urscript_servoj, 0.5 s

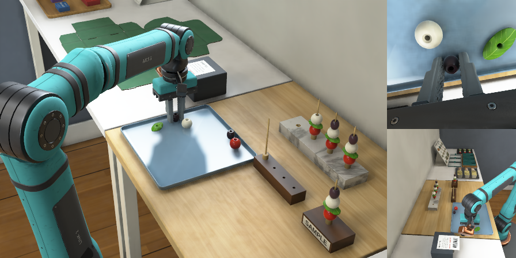R joints -38 -14 117 0 77 -53, 415 275 19, -1 0 -100, -100 -1 1, 21. Camera -93 -864 834, 37 74 -57, 90 -44 0
servoj([-0.6599, -0.2379, 2.0461, 0.0008, 1.3373, -0.9174])
rq_move(207)

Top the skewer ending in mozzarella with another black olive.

servoj([-0.6627, -0.2415, 2.0492, -0.0023, 1.3313, -0.9137])
rq_move(214)
